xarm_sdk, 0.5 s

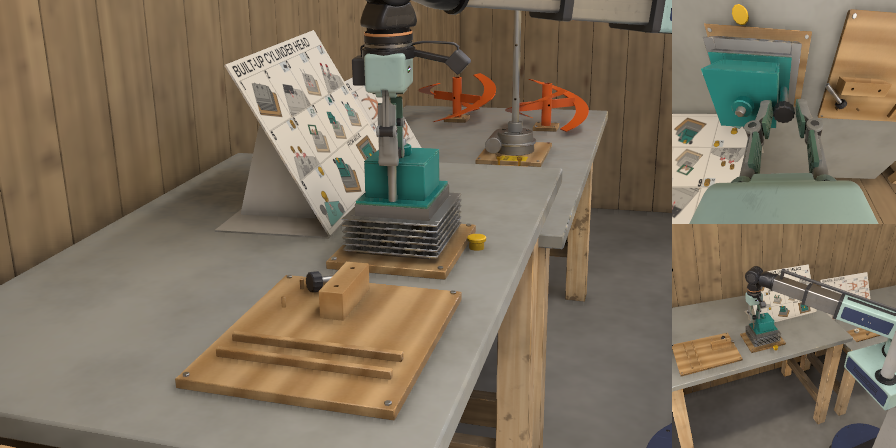R 565 501 150, 0 0 -100, -11 99 0, 31. Base. Camera 209 1633 446, 34 -88 -32, -94 -35 -4
arm.set_servo_cartesian([564.6, 501.3, 150.0, -179.9, -0.2, -173.7])
arm.set_gripper_position(273)
base.move(0.0, 0.0, 0.0)

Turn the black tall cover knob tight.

arm.set_servo_cartesian([564.6, 501.3, 150.1, -179.9, -0.1, -98.7])
base.move(0.0, -0.1, 0.0)
